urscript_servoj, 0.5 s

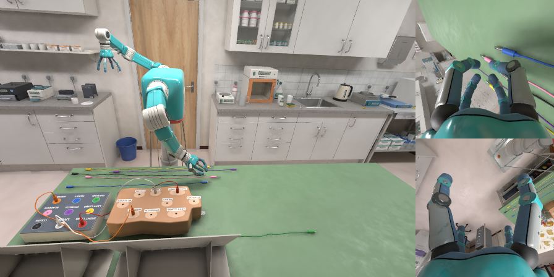R joints 104 45 -53 91 113 -115 -13, 398 -125 1396, -1 0 -100, 0 100 0, 126, tips 0 -73 123, 72 0 123, 0 72 123, -72 0 123. L joints -20 92 -88 126 -135 47 96, -245 446 936, -75 -2 -66, 45 72 -53, 26, tips 0 19 123, 19 0 123, 0 -20 123, -20 0 123. Torso joints 616. Base. Camera -155 1350 1625, -10 -88 -47, -99 9 5
servoj([1.8158, 0.7816, -0.9284, 1.5833, 1.9702, -2.0131, -0.2280]) # right
rq_move(0) # right
set_thumb([0.000, -0.073, 0.123]) # right
set_index([0.072, 0.000, 0.123]) # right
set_middle([0.000, 0.072, 0.123]) # right
set_ring([-0.072, 0.000, 0.123]) # right
servoj([-0.3571, 1.5990, -1.5289, 2.2035, -2.3580, 0.8280, 1.6738]) # left
rq_move(203) # left
set_thumb([0.000, 0.019, 0.123]) # left
set_index([0.019, 0.000, 0.123]) # left
set_middle([0.000, -0.020, 0.123]) # left
set_ring([-0.020, 0.000, 0.123]) # left
set_torso([0.616])
set_base([0.000, 0.000, 0.0000])

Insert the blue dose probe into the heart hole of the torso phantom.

servoj([-0.2806, 1.4488, -1.5764, 1.9617, -2.2466, 0.7679, 1.5712]) # left
rq_move(204) # left
set_thumb([0.000, 0.020, 0.123]) # left
set_index([0.020, 0.000, 0.123]) # left
